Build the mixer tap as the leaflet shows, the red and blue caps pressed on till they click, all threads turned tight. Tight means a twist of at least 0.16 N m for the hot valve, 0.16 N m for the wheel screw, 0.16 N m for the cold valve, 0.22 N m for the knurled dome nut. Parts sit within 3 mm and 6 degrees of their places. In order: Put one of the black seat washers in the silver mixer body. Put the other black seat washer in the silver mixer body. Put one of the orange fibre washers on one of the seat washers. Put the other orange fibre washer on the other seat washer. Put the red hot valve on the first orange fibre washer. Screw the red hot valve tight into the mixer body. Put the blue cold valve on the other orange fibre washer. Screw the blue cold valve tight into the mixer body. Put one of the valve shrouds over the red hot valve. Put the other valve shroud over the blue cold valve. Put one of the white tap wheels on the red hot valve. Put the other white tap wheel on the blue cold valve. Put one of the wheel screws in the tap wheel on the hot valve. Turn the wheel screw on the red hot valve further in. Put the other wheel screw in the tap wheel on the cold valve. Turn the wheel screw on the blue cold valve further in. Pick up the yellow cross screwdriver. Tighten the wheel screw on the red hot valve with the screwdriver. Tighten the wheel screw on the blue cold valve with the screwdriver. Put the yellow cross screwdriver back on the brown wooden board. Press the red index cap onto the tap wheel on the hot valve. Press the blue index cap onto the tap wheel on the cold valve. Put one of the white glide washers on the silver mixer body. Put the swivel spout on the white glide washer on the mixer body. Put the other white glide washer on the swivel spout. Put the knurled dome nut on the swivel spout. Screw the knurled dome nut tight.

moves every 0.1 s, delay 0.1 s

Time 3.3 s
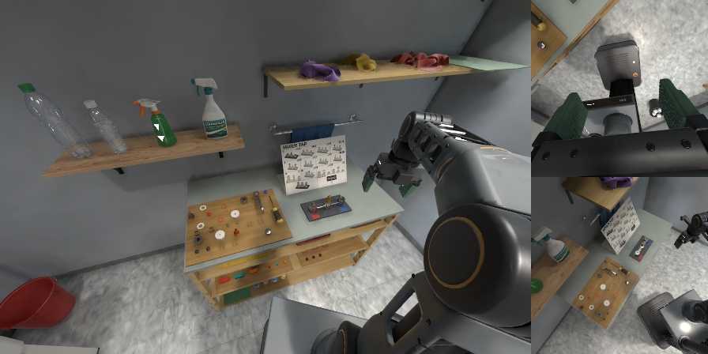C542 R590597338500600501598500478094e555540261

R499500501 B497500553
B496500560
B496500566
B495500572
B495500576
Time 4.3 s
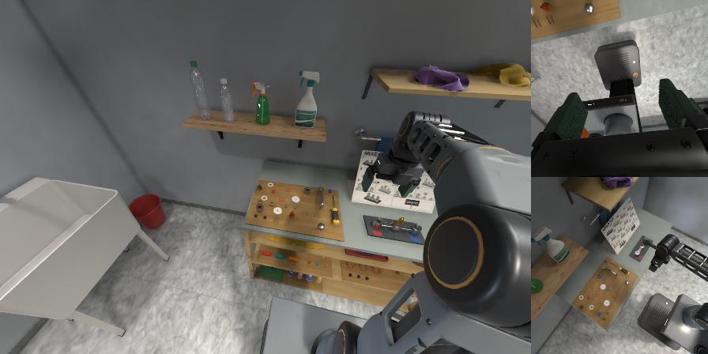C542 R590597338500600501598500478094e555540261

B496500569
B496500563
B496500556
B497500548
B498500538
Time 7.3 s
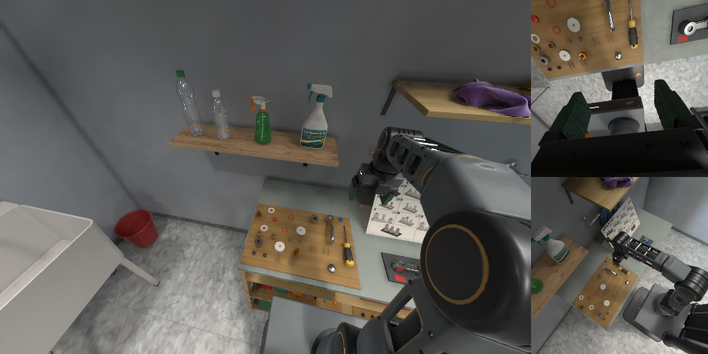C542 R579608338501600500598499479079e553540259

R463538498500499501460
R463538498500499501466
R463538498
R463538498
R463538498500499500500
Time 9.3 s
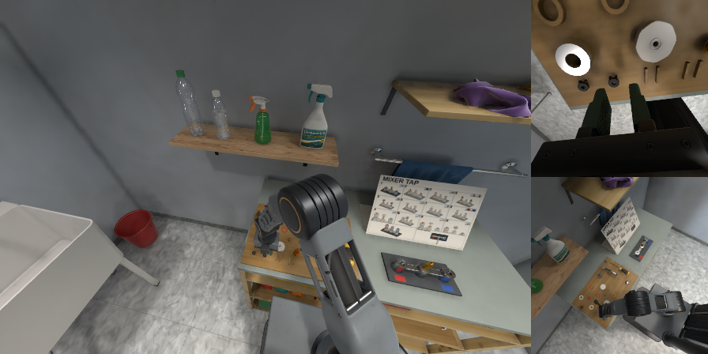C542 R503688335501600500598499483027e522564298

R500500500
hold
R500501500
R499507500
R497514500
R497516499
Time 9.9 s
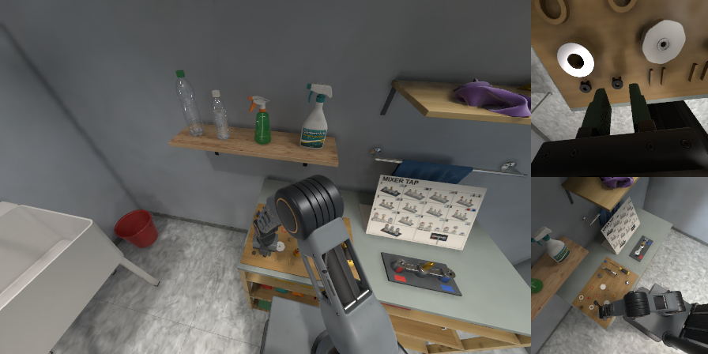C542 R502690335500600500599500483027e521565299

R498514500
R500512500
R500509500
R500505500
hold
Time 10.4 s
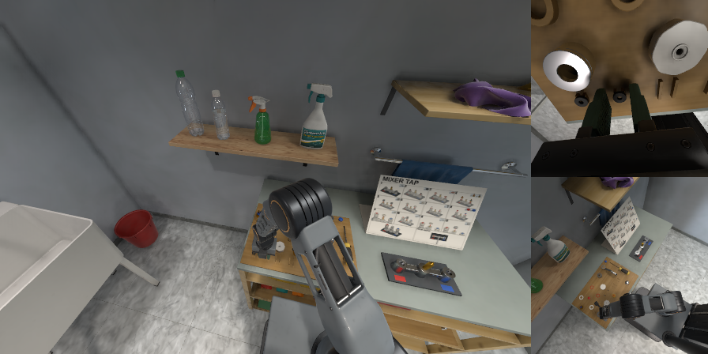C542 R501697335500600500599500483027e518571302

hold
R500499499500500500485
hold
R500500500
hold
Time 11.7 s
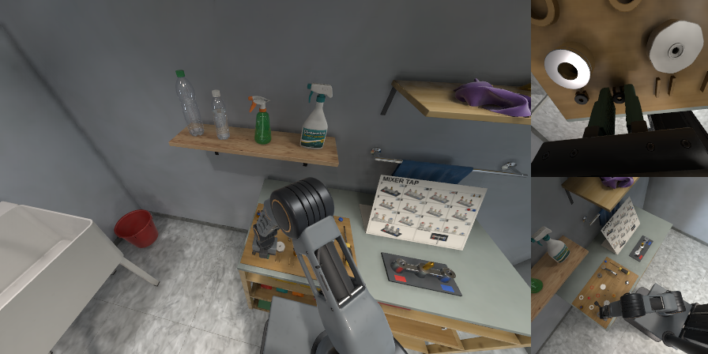C542 R502694335500600500599500483016e519569301

R538477497
R547481496
R551486495
R552491495
R553493496
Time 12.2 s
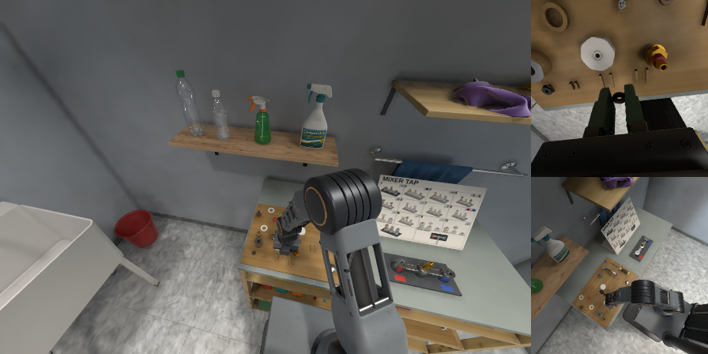C542 R522684333500600500598501482016e533558297

R553494496
R553496495499501499500
R554496495
R553496495
R553496496500500500500
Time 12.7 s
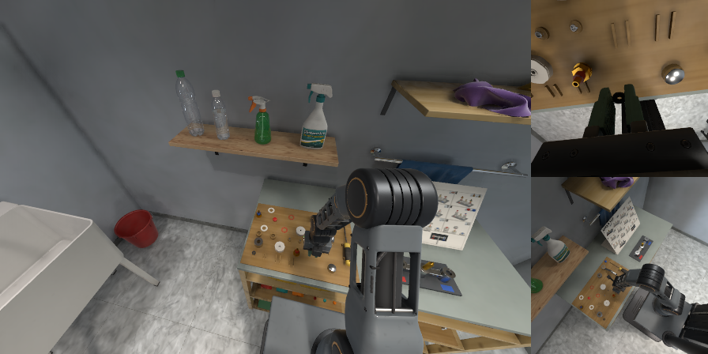C542 R554681330500600500598500481016e550554294

R553496496
R554496496500501499500
R554496496
R554496495
R554496496
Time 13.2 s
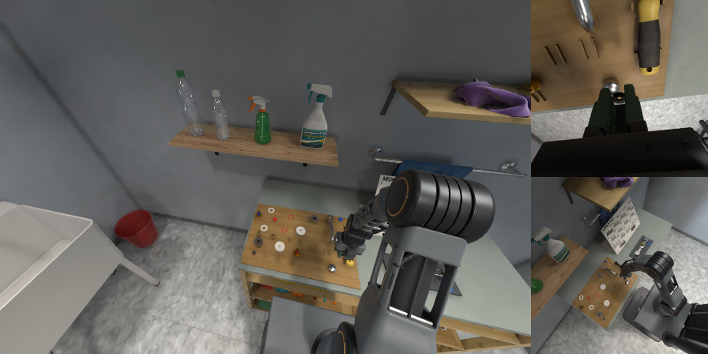C542 R583678327500600500598500480016e566554290

R553496496500501500500
R554496496
R554497496
R554497496
R554496496
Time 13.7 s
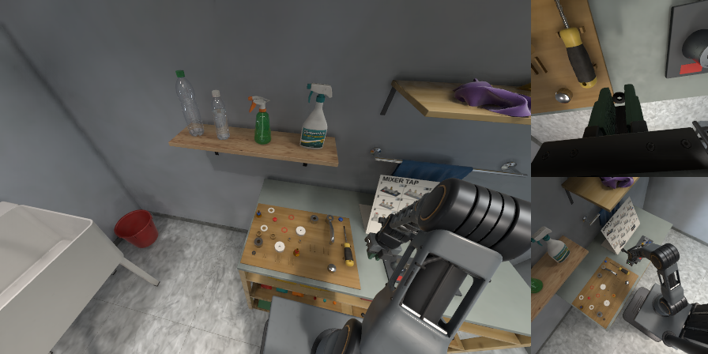C542 R612676324499600500598501479016e579557287

R554496496
R552499496500501499500
R547503496
R534507497
R521510499
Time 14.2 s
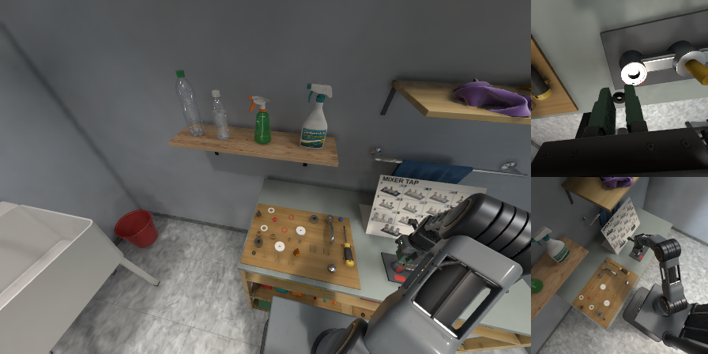C542 R639676322500600500598500479016e592564284

R510507500
R503503500
hold
hold
hold
hold
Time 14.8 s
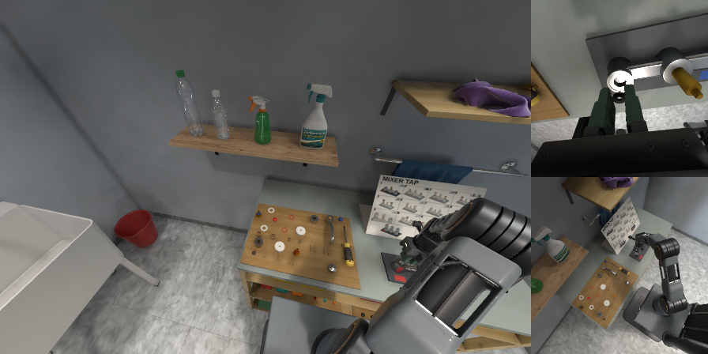C542 R642678322501600500598499479016e596567285

R500508500
R500516499
R501517499
R501514499
R500511500
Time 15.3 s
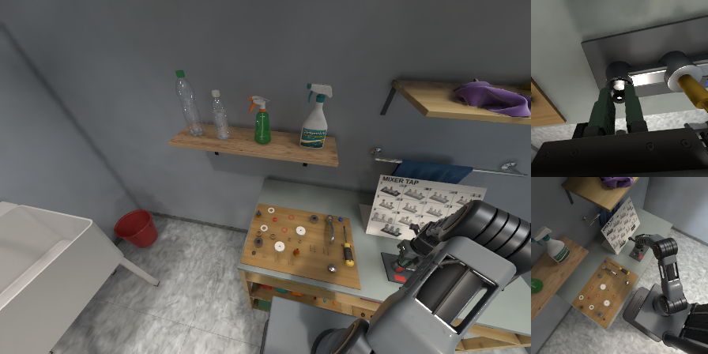C542 R643684321500600500598500479016e598571286

R500509500
R500505500
hold
hold
R500500500500500501510
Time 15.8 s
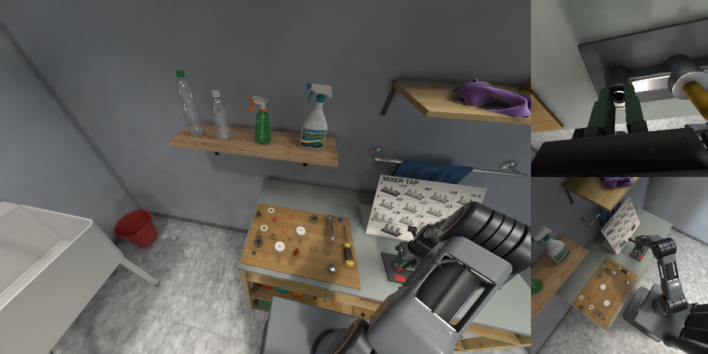C542 R643687321501600500598499479016e599573287

R500500500500500501509
R500500500
hold
R497495500
R492486501
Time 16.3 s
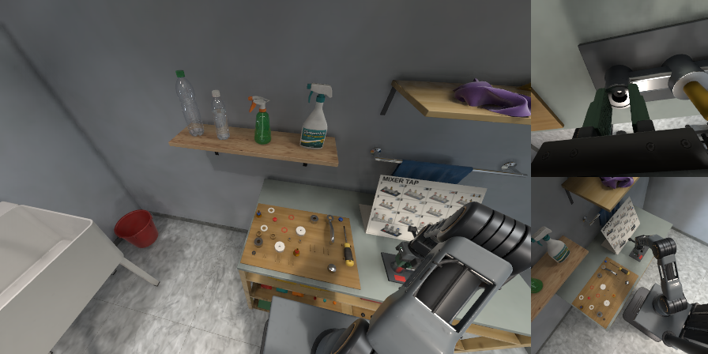C542 R642687321500600500598500479025e599573287

R479482502
R463485504
R453490505
R448495505500499500503
R447499505
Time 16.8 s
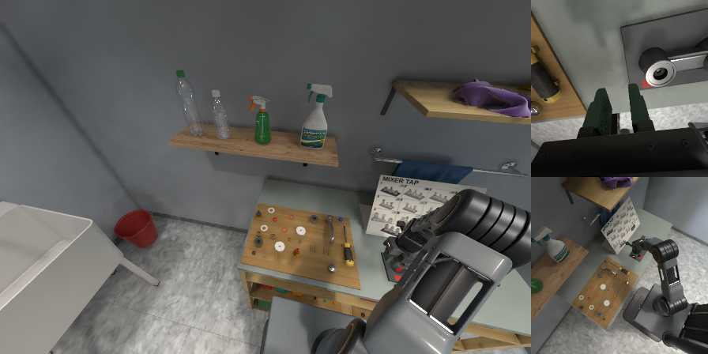C542 R625680323500600500598500479025e590564287

R447500505
R447501505
R447501505
R447501505
R447501506
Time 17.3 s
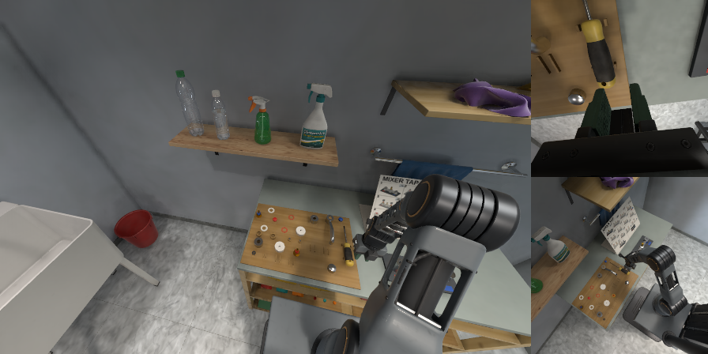C542 R599680326500600500598500480028e576557290

R447501505500499500500
R447501506
R447501506
R447502506
R447502505
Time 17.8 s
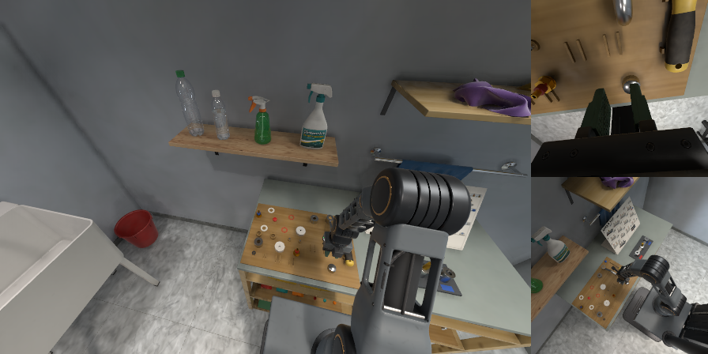C542 R567681329501600500598499480028e560555293

R447501505500499501500
R447501506
R447501507
R447501507
R446501506
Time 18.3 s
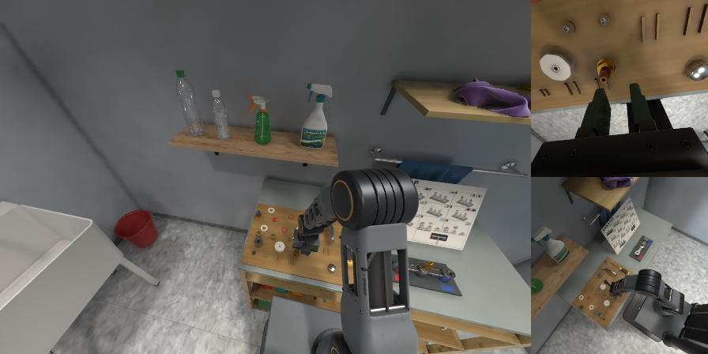C542 R538681332500600500598500481028e544555295

R446502506500499501500
R446502507
R447503507
R446505506
R448509506
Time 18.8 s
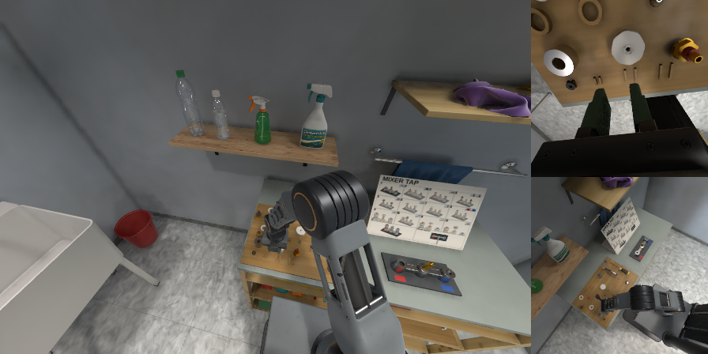C542 R509683335500600500598500482028e528559295

R452513506
R462516505500499500500
R477518503
R489514502
R497507501
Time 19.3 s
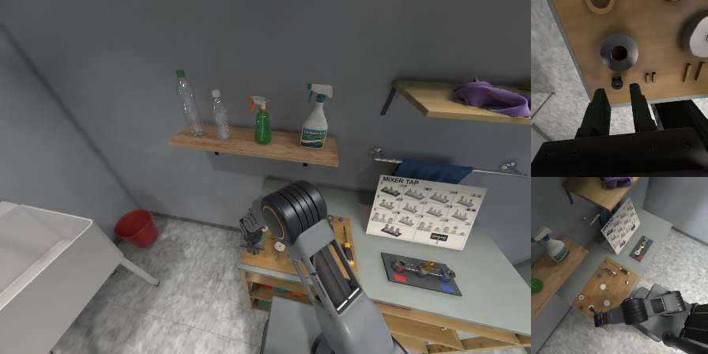C542 R489690337501600500598499483028e515569298

hold
R500500500
hold
R500504500
R500510500
R500514500
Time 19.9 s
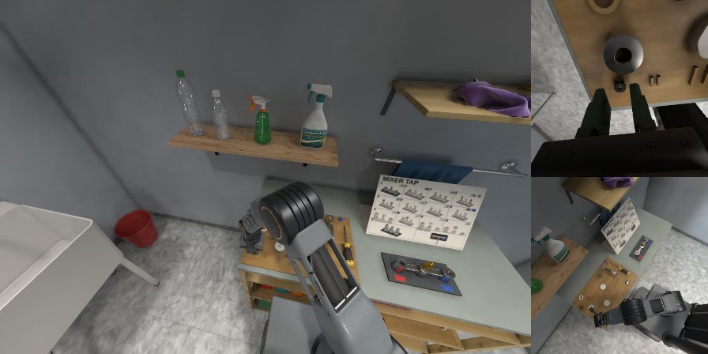C542 R489692337500600500598500483028e514570299

R500513499
R500508499
R500503500
hold
R500500500
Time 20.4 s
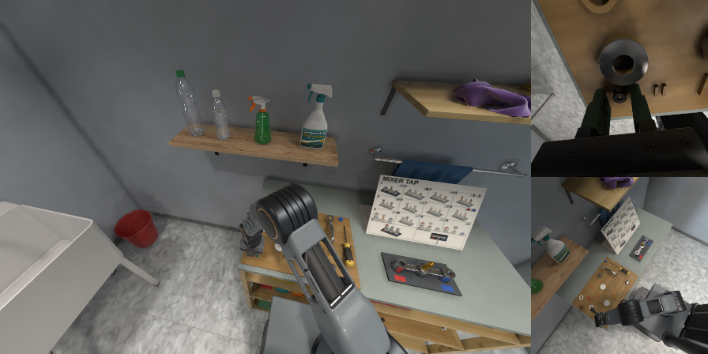C542 R488697337500600500599500483028e512574301

R500500500500500501484
hold
hold
hold
hold
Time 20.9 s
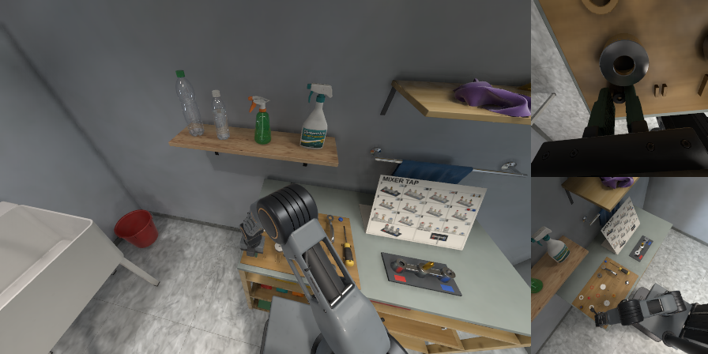C542 R488697337499600500598501483016e512574301

hold
R500500500500500500495
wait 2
R504489499
R511478499
R525474497
R539476495
R547480494500501499500
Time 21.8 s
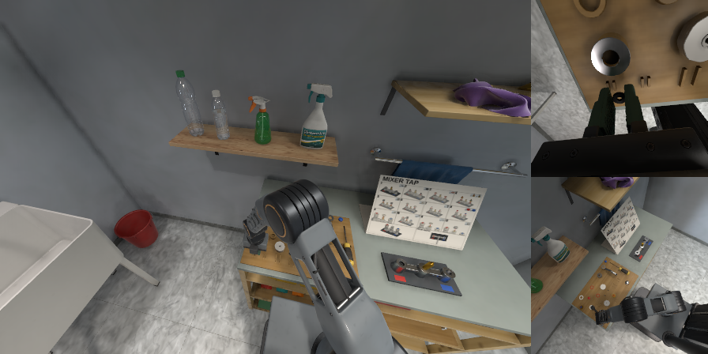C542 R494690337499600501599501483016e517567299

R550485493
R552489493
R553491493
R553493493
R553494493
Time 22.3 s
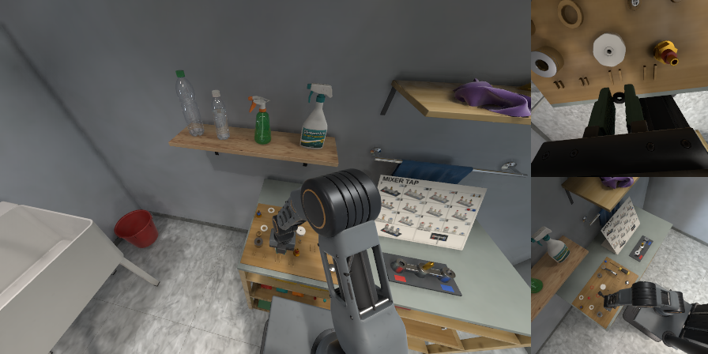C542 R521682333499600501598501482016e533557295

R553494494
R553495494500501500500
R553495493
R553494494
R553494493
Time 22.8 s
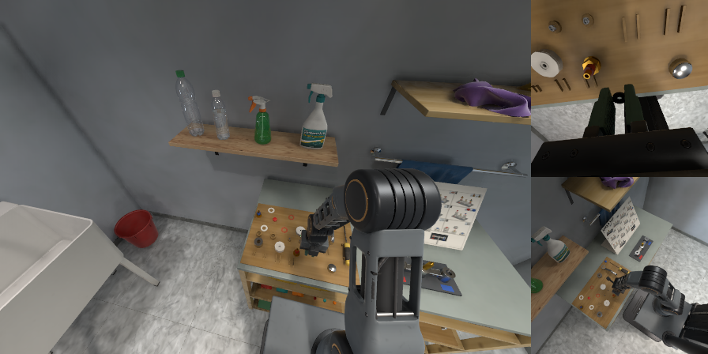C542 R550678329499600501598501481016e550552291

R553495494
R553495494
R554494494
R553494494
R553495494
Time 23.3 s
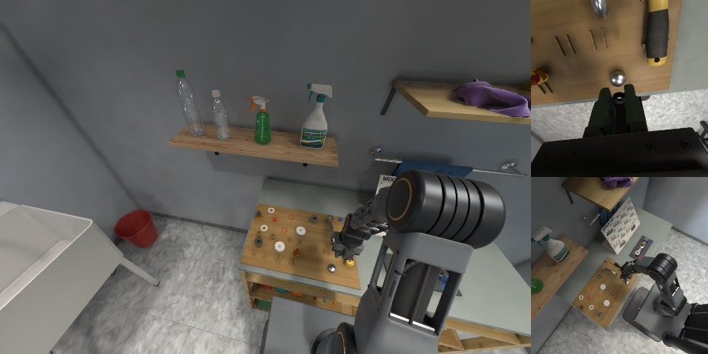C542 R579675325499600501598501481016e564551286

R553495494499501499500
R554494494
R554494494
R554495494
R554495494
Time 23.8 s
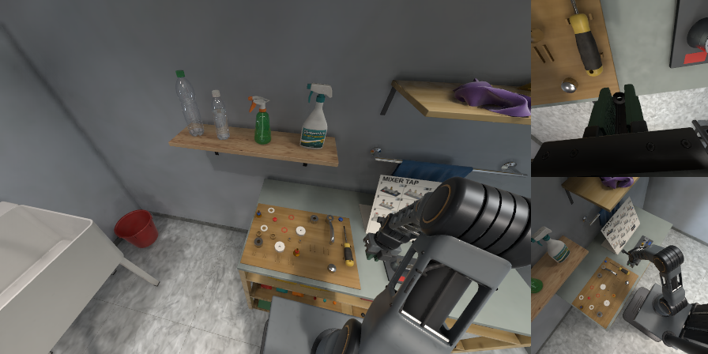C542 R605672322500600500598500480016e577553283

R554495494
R554495494500501500500
R553495494
R553495494
R553496494500500499500
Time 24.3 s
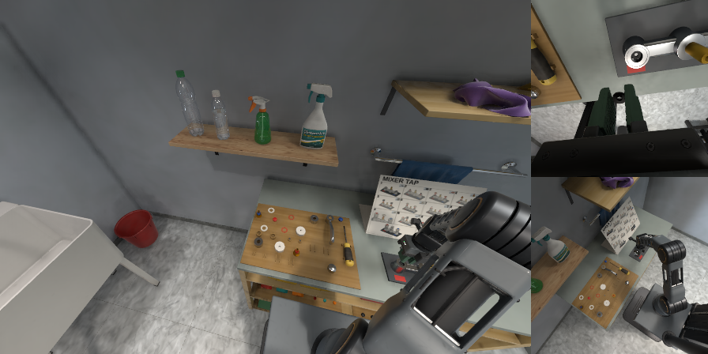C542 R637669318499600500598501479016e590559280

R554498494
R553500494
R553503494
R552507494
R548514495
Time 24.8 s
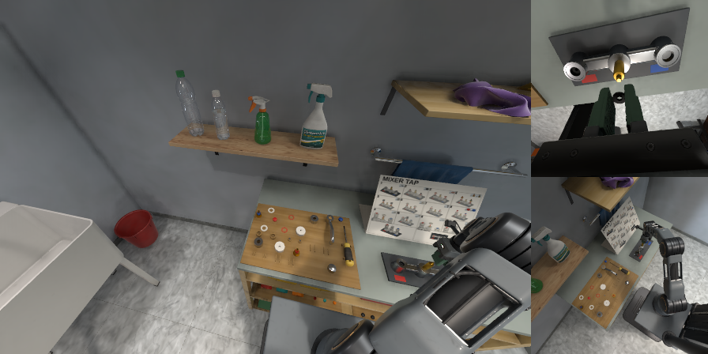C542 R663668315500600500598500479016e604572279

R541520496
R527522497501501499500
R513520499
R504512500
hold
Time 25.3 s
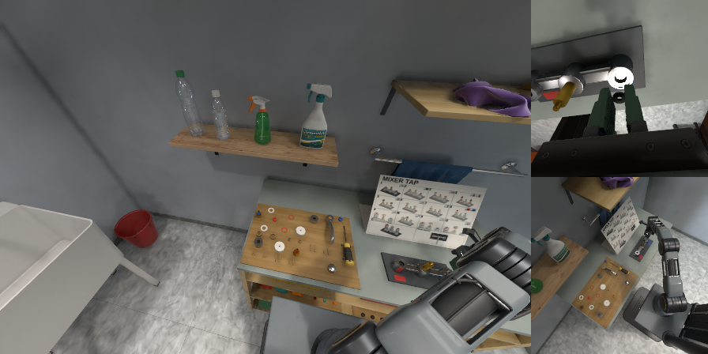C542 R684677312500600501598500479016e615590279

hold
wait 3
R500500501
hold
R499500501
hold
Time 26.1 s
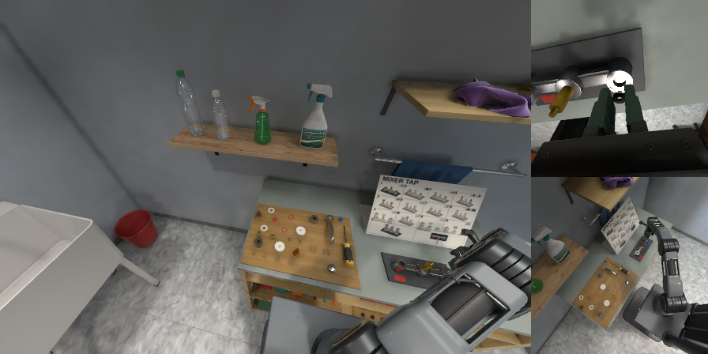C542 R684678312500600501598500479016e615591279

R500500500
hold
R500505500
R500512499
R500517499
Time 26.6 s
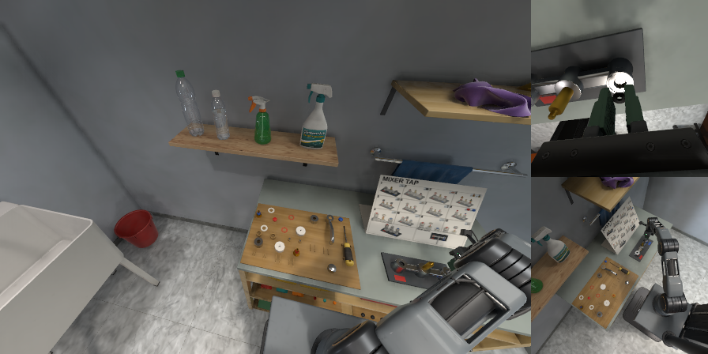C542 R684680312500600501598500479016e616591279

R500515499
R500512499
R500509500
R500507500
hold
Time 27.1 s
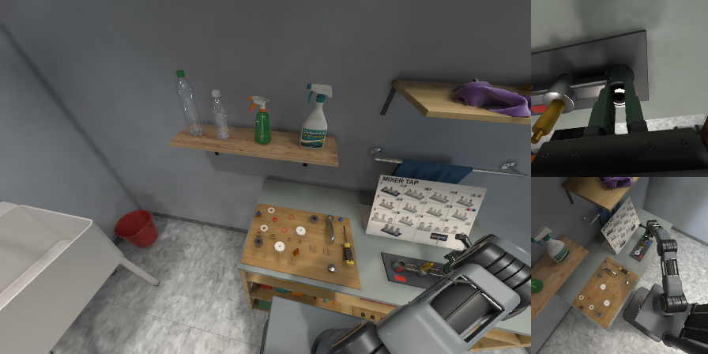C542 R684687312500600501598500479016e617596280

hold
R500501500499500500510
R500501500499500500509
hold
hold
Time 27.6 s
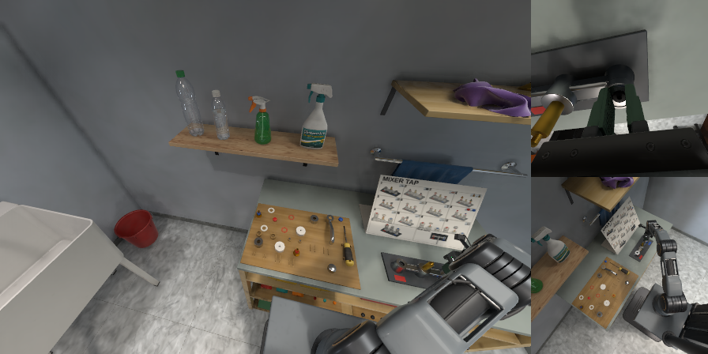C542 R684687312500600500598499479022e617597280

R501499500500500500516
R500489500
R497476502
R489467505
R481464509
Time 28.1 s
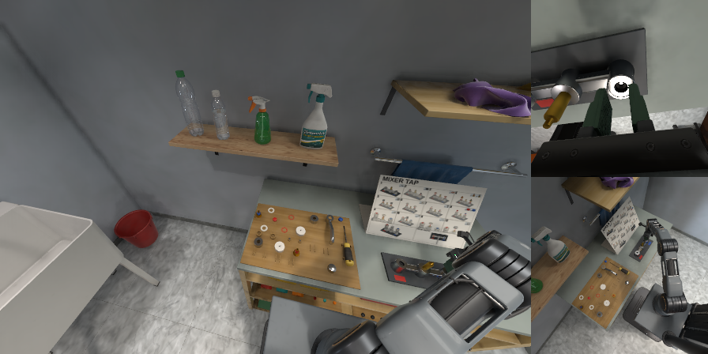C542 R683680313501600500598499479025e616593280

R472468514
R464475518500499501500
R458483521
R455488523
R453494523
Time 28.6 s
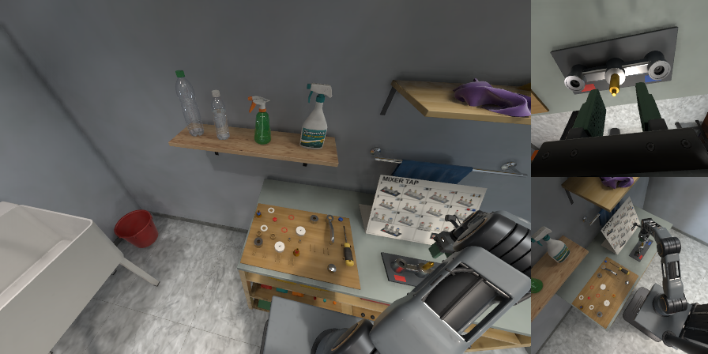C542 R665667322500600500598500479042e605575282

R453498523
R452500523
R453502524500499500500
R453505523
R453507523
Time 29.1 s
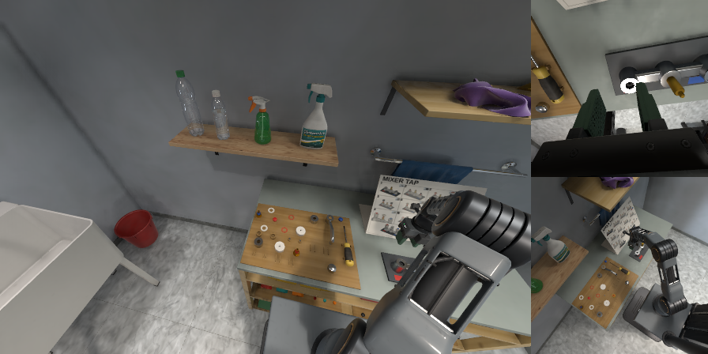C542 R639666335501600500598499480042e592565287

R453507523
R454508523
R454510523
R454510523500499501500
R454510523
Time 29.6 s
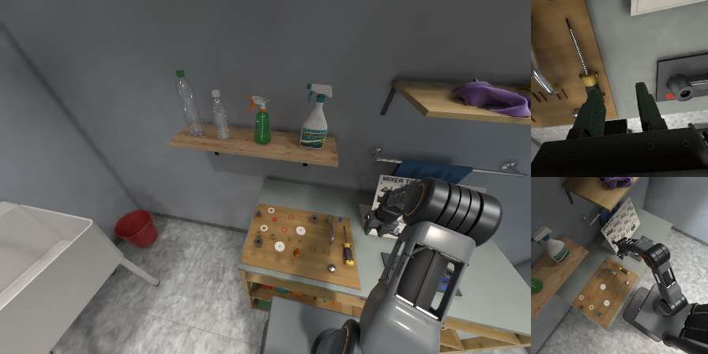C542 R613671348500600500598500480042e580563294

R454511522
R454511522
R454511523
R454511523
R454511523500499500500
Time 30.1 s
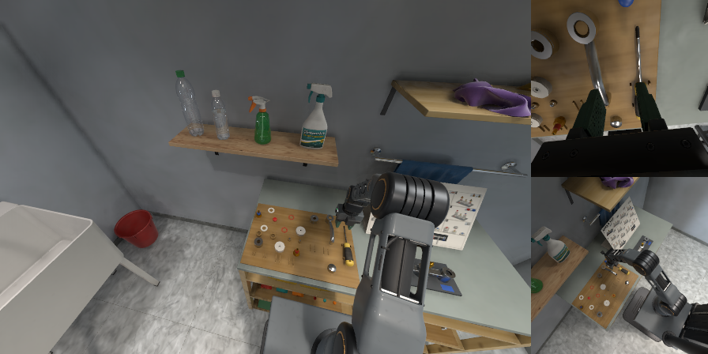C542 R588677360500600500598500481042e569566303

R454511523
R454511523
R455511522
R455511523
R454511523
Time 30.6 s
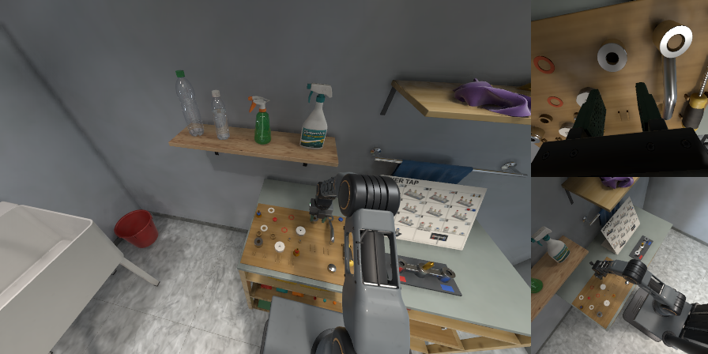C542 R563683373500600500598500482042e557574312

R454511523501499500500
R457513522
R462515519
R473516514
R484515508
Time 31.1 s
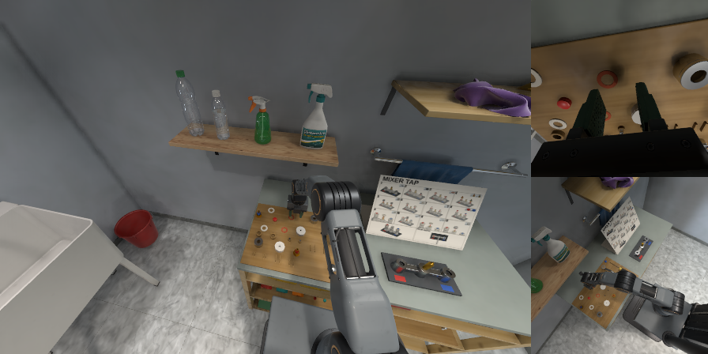C542 R540690384500600500598500483042e544585318

R494509503
R499503501
R500500500
hold
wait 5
R501506499
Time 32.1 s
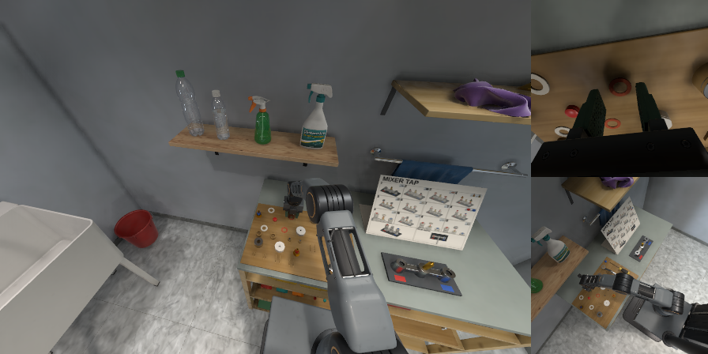C542 R537694386500600500598500483042e542590320

R501513498
R501514499
R500511500
hold
R500502500
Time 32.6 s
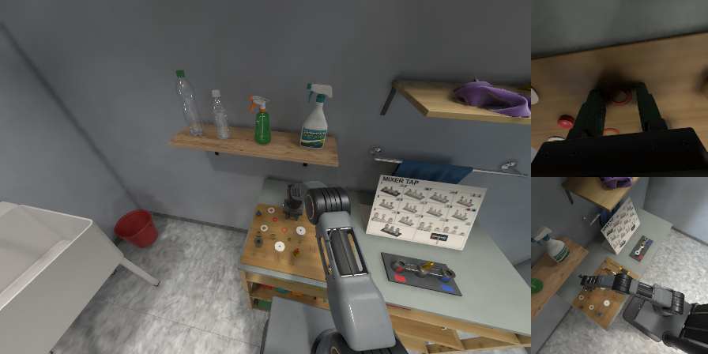C542 R537699385500600500598500483042e542593321

R500500500500500500483
hold
hold
hold
hold
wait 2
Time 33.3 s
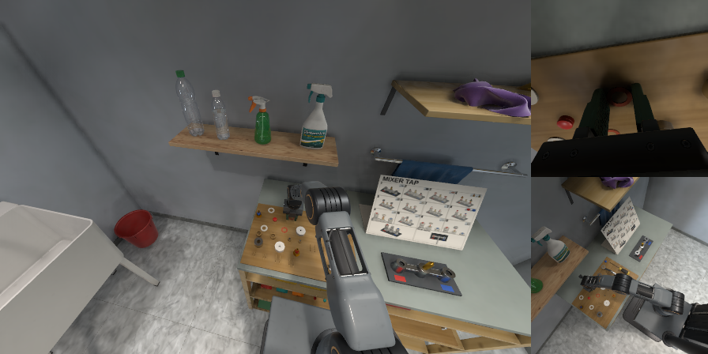C542 R537699385500600500598500483031e542594321

hold
R500500500500500500493
R500500500500500500504
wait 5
R503489499
R506478496
R515472491
R525473485
R535476480
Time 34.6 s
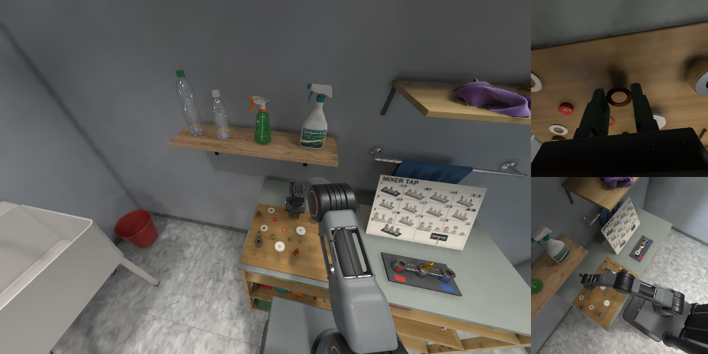C542 R540691383500600501599500483031e544586319

R540480476499501500500
R542484474
R543488474
R544490474500501500500
R544492473
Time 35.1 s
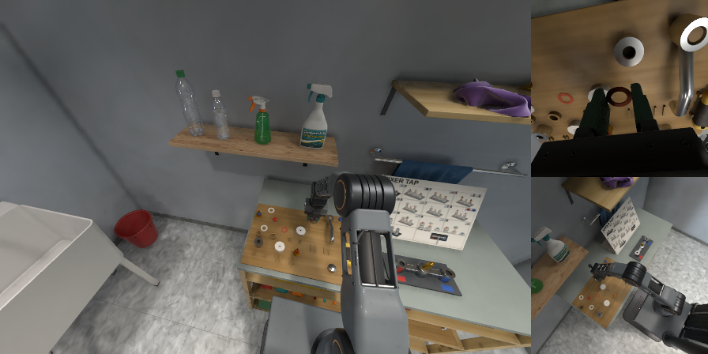C542 R559682372500600500598500482031e555572310

R544493473
R545494473
R545495473
R544496473
R544496473499501500500
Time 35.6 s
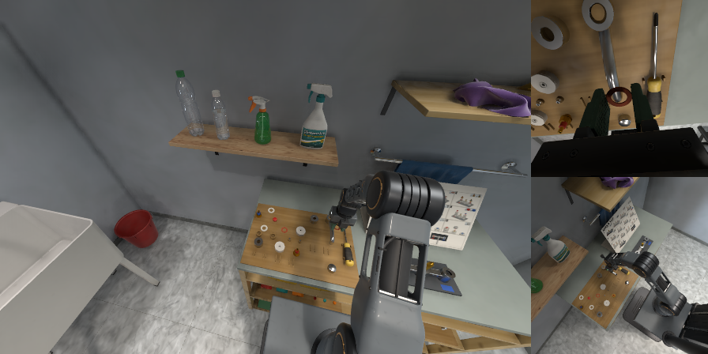C542 R586677356500600501598501481031e568564302

R544496474
R544496473500501499500
R544495473
R544495473
R545496474
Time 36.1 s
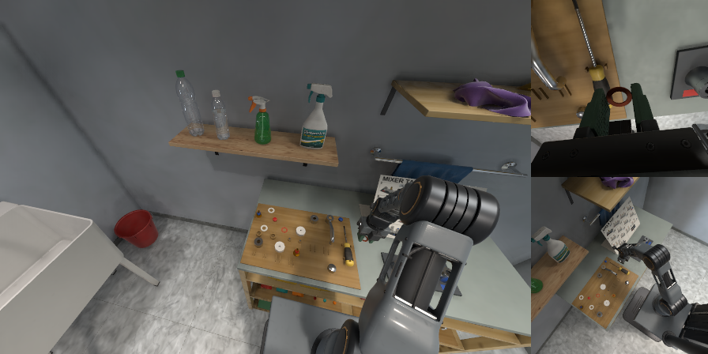C542 R610675341500600501598500480031e579562293

R545497474500501500500
R544497474
R542499474
R539502477
R529507483
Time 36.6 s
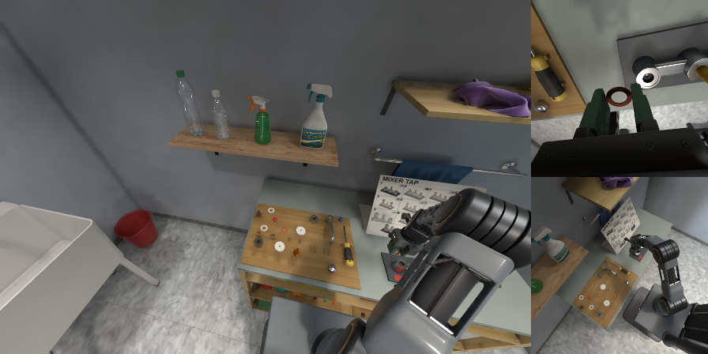C542 R634673326500600501598501479031e591563285

R517510490
R507507496
hold
R500499500500501500500
hold
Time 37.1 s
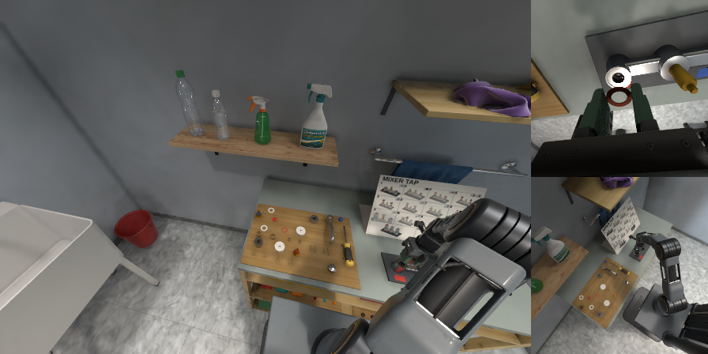C542 R643677321500600500598500479031e596566284

R500501501
R499508501
R499514500
R499516500
R499515500
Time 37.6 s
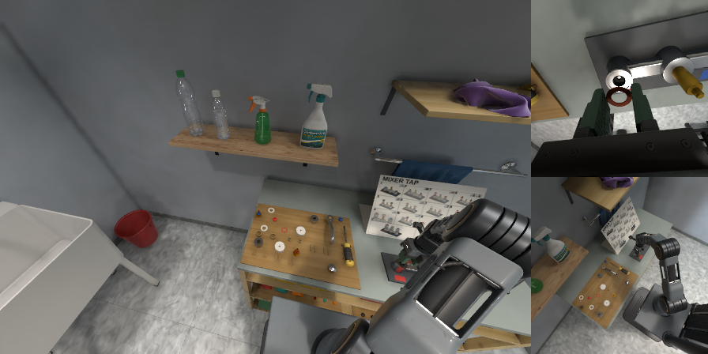C542 R643680321500600500598500478031e597568285

R499513500
R500510500
R500508500
R500507500
hold
